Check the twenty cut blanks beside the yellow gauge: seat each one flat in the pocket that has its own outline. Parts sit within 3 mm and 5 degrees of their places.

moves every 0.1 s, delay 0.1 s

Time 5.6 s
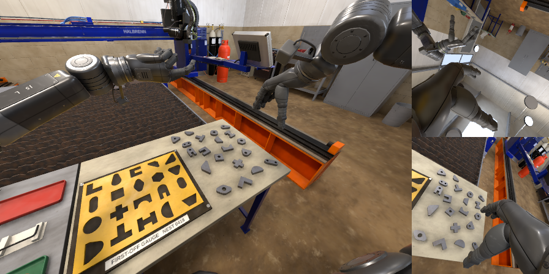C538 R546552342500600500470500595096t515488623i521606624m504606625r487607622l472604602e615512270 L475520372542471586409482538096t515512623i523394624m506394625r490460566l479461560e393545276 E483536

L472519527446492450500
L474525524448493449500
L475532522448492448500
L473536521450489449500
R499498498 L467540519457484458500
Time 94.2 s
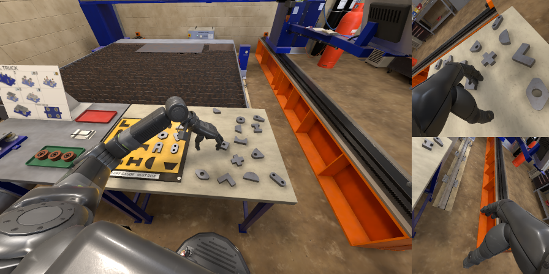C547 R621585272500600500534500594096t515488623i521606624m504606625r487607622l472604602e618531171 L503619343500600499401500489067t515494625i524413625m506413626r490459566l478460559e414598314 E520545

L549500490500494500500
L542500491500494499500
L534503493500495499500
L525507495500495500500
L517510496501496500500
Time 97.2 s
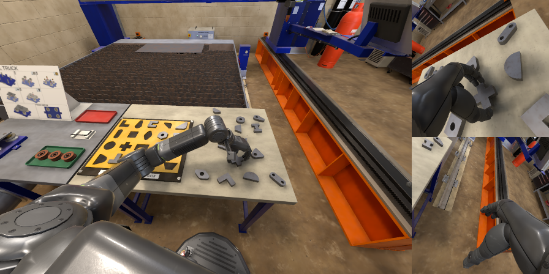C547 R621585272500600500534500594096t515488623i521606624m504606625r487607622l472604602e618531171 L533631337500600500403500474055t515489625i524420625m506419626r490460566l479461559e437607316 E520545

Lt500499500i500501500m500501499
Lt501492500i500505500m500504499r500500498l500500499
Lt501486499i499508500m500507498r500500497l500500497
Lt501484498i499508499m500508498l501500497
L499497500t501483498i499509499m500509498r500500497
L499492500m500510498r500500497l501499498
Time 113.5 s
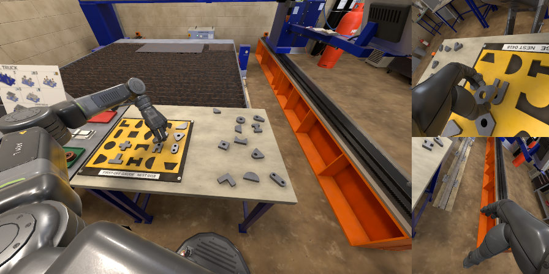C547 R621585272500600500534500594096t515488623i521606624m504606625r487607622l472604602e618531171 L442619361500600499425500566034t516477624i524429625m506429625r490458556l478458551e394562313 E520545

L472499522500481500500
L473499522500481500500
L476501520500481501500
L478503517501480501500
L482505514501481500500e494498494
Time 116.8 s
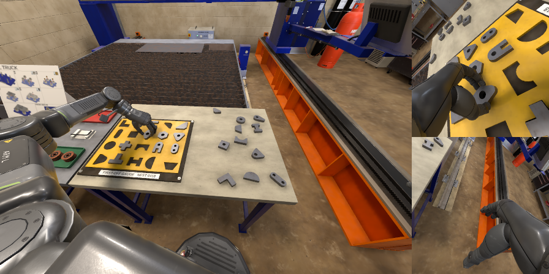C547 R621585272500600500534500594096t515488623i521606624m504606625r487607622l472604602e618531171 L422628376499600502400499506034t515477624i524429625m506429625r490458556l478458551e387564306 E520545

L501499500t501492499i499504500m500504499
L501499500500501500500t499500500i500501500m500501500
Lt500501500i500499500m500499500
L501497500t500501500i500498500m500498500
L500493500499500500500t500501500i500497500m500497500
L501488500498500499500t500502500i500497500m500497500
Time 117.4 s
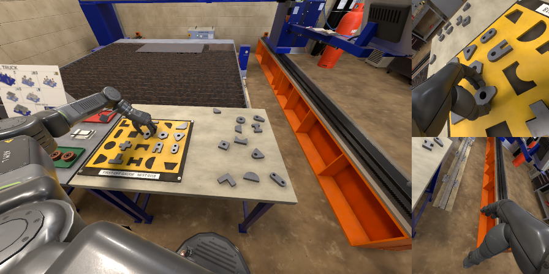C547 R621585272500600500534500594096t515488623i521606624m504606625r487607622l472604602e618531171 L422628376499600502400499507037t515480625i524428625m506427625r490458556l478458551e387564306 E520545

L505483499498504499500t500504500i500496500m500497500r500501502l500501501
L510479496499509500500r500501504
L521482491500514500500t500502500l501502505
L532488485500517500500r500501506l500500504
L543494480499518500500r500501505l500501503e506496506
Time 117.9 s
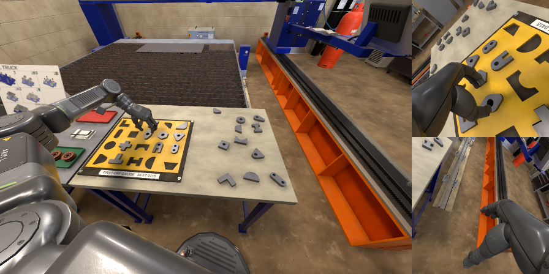C547 R621585272500600500534500594096t515488623i521606624m504606625r487607622l472604602e618531171 L427620374500600501402500518045t515483625i524424625m506424625r490459559l478460553e388562308 E520545

L550497477499519500500r500501505l500500502
L552499476500519500500r500500502
L552500476500519500500r500500502l501500502
L552500476500518500500
L553500475499518500500l500500502e521501518
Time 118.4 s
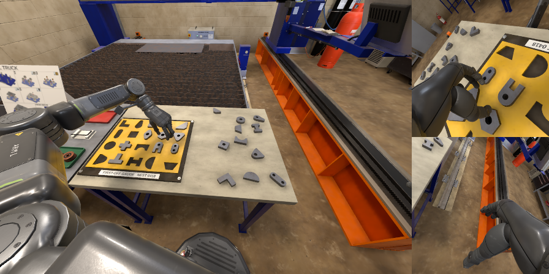C547 R621585272500600500534500594096t515488623i521606624m504606625r487607622l472604602e618531171 L451619362500600501413500550045t515484625i524424625m506424625r490460565l478460557e393562313 E520545

L551500476499518500500e524499519
L551499476500519500500
L551499475500519499500l501501501
L551499476500518499500
L552499476500518500500e540503520
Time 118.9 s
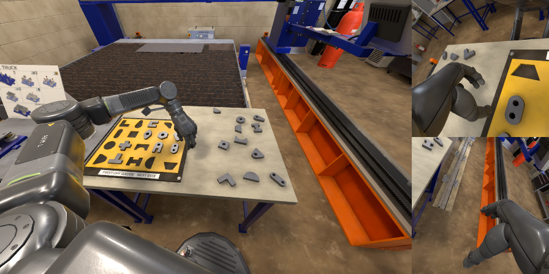C547 R621585272500600500534500594096t515488623i521606624m504606625r487607622l472604602e618531171 L478619349500600500435499576045t515484625i524424625m506424625r490460566l478461559e406563322 E520545

L552499476500519500500e545501519
L551499475500519500500e548501517
L551500475499518499500e550502514
L550500476499518499500
L551499476500518500500
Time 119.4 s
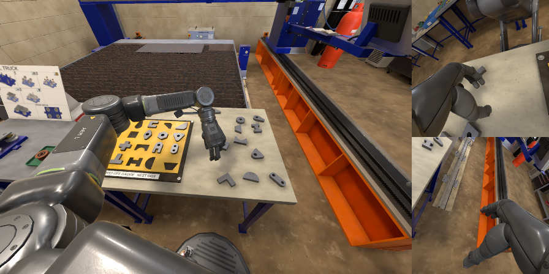C547 R621586272500600500534500594096t515488623i521606624m504606625r487607622l472604602e618531171 L505619336500600500464500593045t515484625i524424625m506424625r490460566l479461560e430565332 E520545

L550499476501518500500
L550499475500519499500e560500499
L545500478500519499500e558498495
L539500481500518500500e553499491
L530503485500517500500e546501489
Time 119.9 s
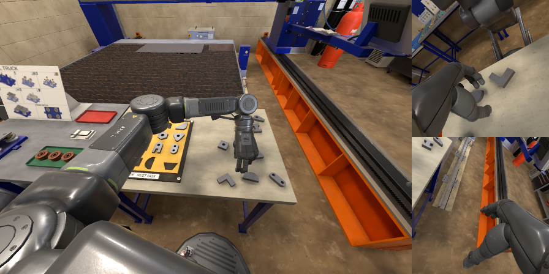C547 R621586272500600500534500594096t515488623i521606624m504606625r487607622l472604602e617531171 L532619323500600500497500600045t515484625i524424625m506424625r490460566l479461560e460566333 E520545

L524507487500516499500e539501489
L517510491500514499500e530503489
L510510495500511500500
L505510498501507500500
L502509499
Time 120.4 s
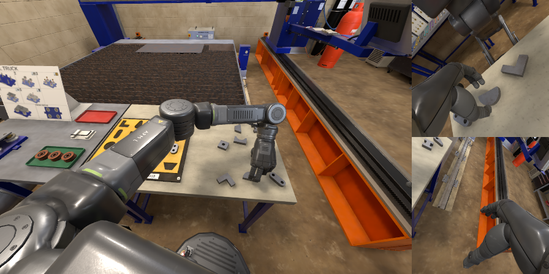C547 R621586272500600500534500594096t515488623i521606624m504606625r487607622l472604602e617531171 L543623318500600499524501597045t515484625i524424625m506424625r490460566l479461560e479567327 E520545

L500505499
hold
hold
hold
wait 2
L498499500
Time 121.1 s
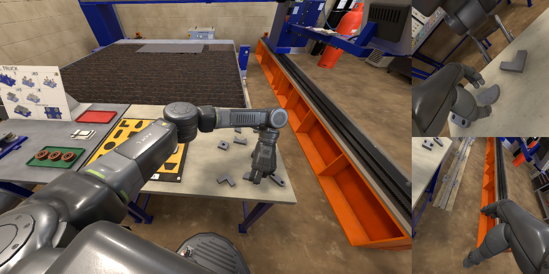C547 R621586272500600500534500594096t515488623i521606624m504606625r487607622l472604602e617531171 L544626317500600500526500597045t515484625i524424625m506424625r490460566l479461560e480568327 E520545

L497499500
hold
hold
hold
L499506500499501500500
L499513500
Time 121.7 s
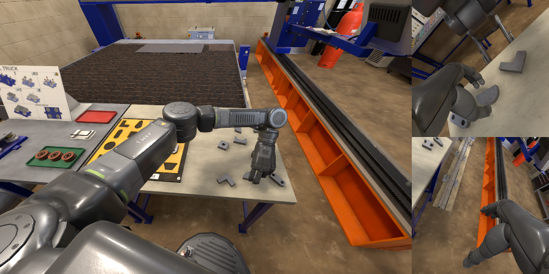C547 R621586272500600500534500594096t515488623i521606624m504606625r487607622l472604602e617531171 L544626317500600500526500597045t515484625i524424625m506424625r490460566l479461560e480568327 E520545

L499514500
L500509500
L499504500
hold
hold
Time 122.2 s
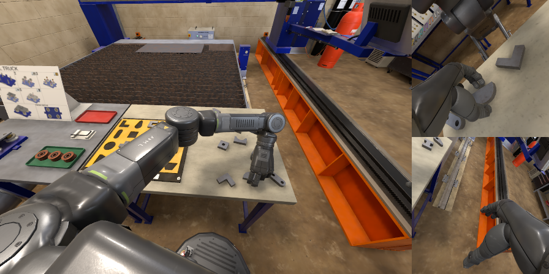C547 R621586272500600500534500594096t515488623i521606624m504606625r487607622l472604602e617531171 L544631317500600499527501596045t515484625i524424625m506424625r490460566l479461560e481572326 E520545

hold
Lt500494500i500505500m500505500
hold
Lt500494500i500505500m500505500
Lt500495500i500505500m500505500
L499500500t500495500i500505500m500505500
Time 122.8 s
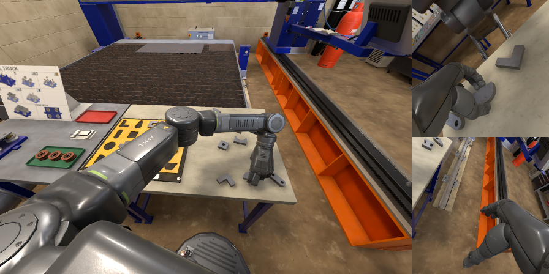C547 R621586272500600500534500594096t515488623i521606624m504606625r487607622l472604602e617531171 L544631317500600500527501596035t515478625i524428625m506428625r490460566l479461560e481572326 E520545

Lt500498500i500503500m500502500
Lt501494498m500502499r500500499l500500499
Lt501487497i499505499m500505498r500500497l500500498
Lt502483495i499507498m499507497l501500497
Lr500500497
L499496500t502483496i499509498m499508498r500500497l501499497
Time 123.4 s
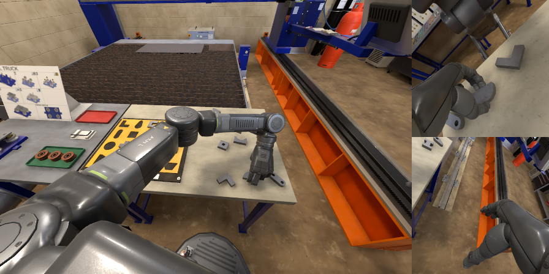C547 R621586272500600500534500594096t515488623i521606624m504606625r487607622l472604602e617531171 L544631317500600500527501596030t515475624i524431626m506431625r490460564l479461558e481572326 E520545

L499492500m500508498r500500497
L497485500501498500500t501484496r500500497l500500498
L493478501501493500500r500500497l500500498
L486475502500488499500e475487512
L476477504499484499500r500499497l500499498e462488515
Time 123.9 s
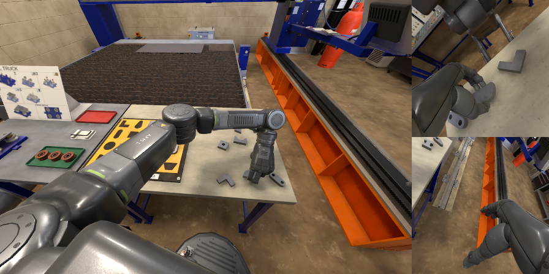C547 R621586272500600500534500594096t515488623i521606624m504606625r487607622l472604602e617531171 L543626317500600500523500597029t515475624i524431626m506431625r490460560l479461554e478569327 E520545

L466483505500483500500
L458490506500482500500
L454495506499481500500r499499499l500499499
L452498507499481500500e440499503
L453498507499482500500e441497498
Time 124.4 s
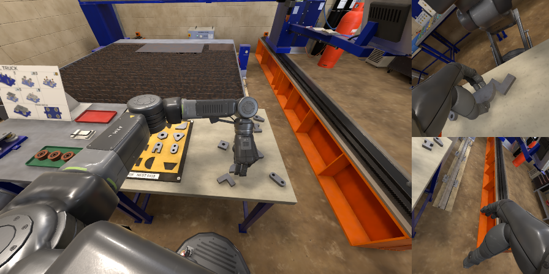C547 R621585272500600500534500594096t515488623i521606624m504606625r487607622l472604602e617531171 L525619320500600500492500600029t515475624i524431626m506431625r490459557l479459552e452566334 E520545

L453498507500482500500r500499499l500499499e441497493
L454499506500482500500e443498489
L453499507500481500500e442498484
L453499507499482500500e447497481
L453499507499482500500e446495476
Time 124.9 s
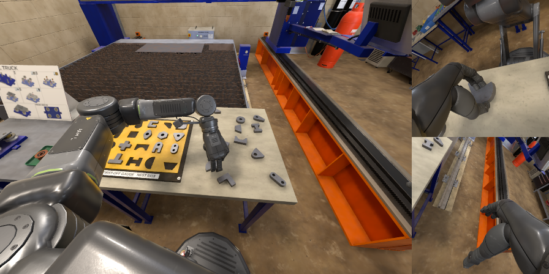C547 R621586272500600500534500594096t515488623i521606624m504606625r487607622l472604602e618531171 L502619323500600501460500591029t515475624i524431626m506431625r490458556l478458551e421565329 E520545

L453500507499482501500
L454499507500482501500
L454499507500482500500
L454499507500482500500
L454499507500482500500
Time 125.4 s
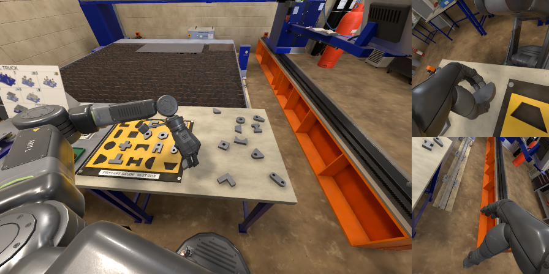C547 R621586272500600500534500594096t515488623i521606624m504606625r487607622l472604602e618531171 L478619327500600500432500573029t515475624i524431626m506431625r490458556l478458551e395563315 E520545

L454499507500482500500
L454499508500481501500
L454499508500481501500
L457500507499482500500
L461501506500482500500
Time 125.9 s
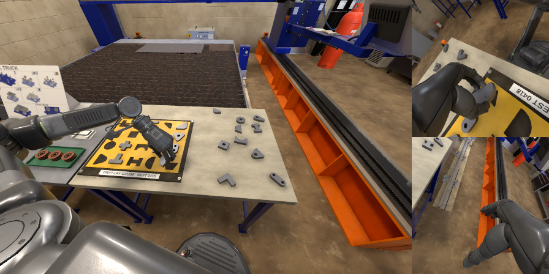C547 R621585272500600500534500594096t515488623i521606624m504606625r487607622l472604602e618531171 L454619331500600500411500546029t515475624i524431626m506431625r490458556l478458551e378559295 E520545

L468504505500482500500
L475507505500483501500
L482510504500485501500
L487511503500488500500
L492511502500491500500
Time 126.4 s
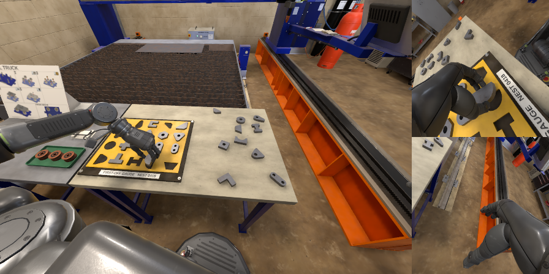C547 R621585272500600500534500594096t515488623i521606624m504606625r487607622l472604602e618531171 L438622333500600500401500517029t515475624i524431626m506431625r490458556l478458551e372556281 E520545

L497510502500495500500
L499507501
hold
hold
hold
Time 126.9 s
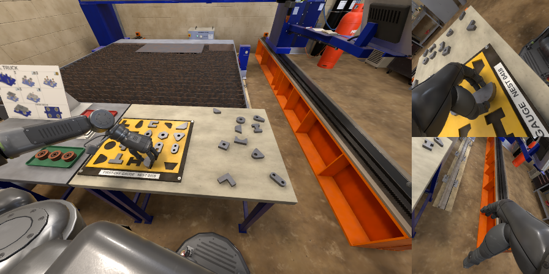C547 R621585272500600500534500594096t515488623i521606624m504606625r487607622l472604602e618531171 L435627334500600500400500509029t515475624i524431626m506431625r490458556l478458551e371555279 E520545

hold
hold
L503499502
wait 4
L501500500
L501501500
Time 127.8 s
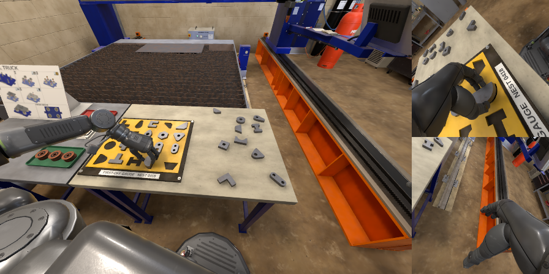C547 R621585272500600500534500594096t515488623i521606624m504606625r487607622l472604602e618531171 L436626334500600500400500509029t515475624i524431626m506431625r490458556l478458551e371556280 E520545

L501501500
L501502501
L501502501
L500503501
L500502501
